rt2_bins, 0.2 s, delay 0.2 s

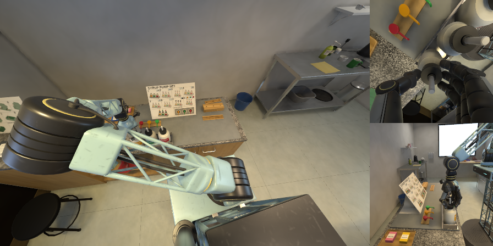R 551 426 171, 0 0 -100, -87 -49 0, 46, tips 0 -35 176, 30 27 177, 0 34 179, -30 27 177. Base. Camera 10 185 941, 56 -15 -81, -26 -97 0

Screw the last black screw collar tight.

0 129 128 128 128 128 150 173 128 127 128 128 129 128 128 129 128 128 129 128 128 128 128
